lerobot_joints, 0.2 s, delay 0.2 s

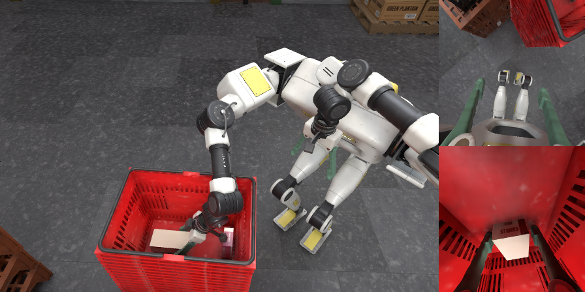R joints 138 -2 -122 65 -76 -9 28, 771 -161 651, 36 -37 -86, 75 66 3, 88. L joints 170 12 -75 123 -84 46 -150, 366 55 969, -6 0 -100, 0 -100 0, 124. Torso joints 185. Camera 1000 290 1669, -48 -51 -72, -73 68 0
{"right_j1.pos": 137.7, "right_j2.pos": -2.5, "right_j3.pos": -122.4, "right_j4.pos": 65.0, "right_j5.pos": -75.7, "right_j6.pos": -9.1, "right_j7.pos": 28.4, "right_grip.pos": 71, "left_j1.pos": 169.5, "left_j2.pos": 12.3, "left_j3.pos": -74.7, "left_j4.pos": 123.4, "left_j5.pos": -83.8, "left_j6.pos": 46.2, "left_j7.pos": -150.5, "left_grip.pos": 100, "t1.pos": 185.5}

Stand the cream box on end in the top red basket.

{"right_j1.pos": 137.8, "right_j2.pos": -2.1, "right_j3.pos": -122.2, "right_j4.pos": 65.8, "right_j5.pos": -75.4, "right_j6.pos": -9.5, "right_j7.pos": 28.9, "right_grip.pos": 55, "left_j1.pos": 169.5, "left_j2.pos": 12.3, "left_j3.pos": -74.7, "left_j4.pos": 123.4, "left_j5.pos": -83.8, "left_j6.pos": 46.2, "left_j7.pos": -150.5, "left_grip.pos": 100, "t1.pos": 185.5}
